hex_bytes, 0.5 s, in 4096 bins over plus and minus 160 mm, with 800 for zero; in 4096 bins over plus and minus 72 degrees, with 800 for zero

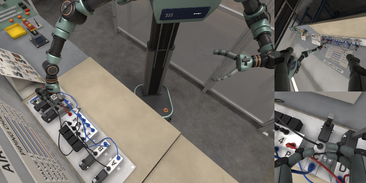R -499 843 407, -17 85 -50, -95 -1 31, 24, tips 0 -21 130, 12 20 131, -12 20 131. L 440 601 522, -93 35 12, 2 36 -93, 126, tips 0 75 145, 12 -74 147, -12 -74 147. Base. Camera 1780, 2 86 51, 100 -2 0

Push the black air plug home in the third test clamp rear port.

7F67F580C80E7F180BCF4800800800800800800800800800800800800800800800000800800800800800800800800800800800800
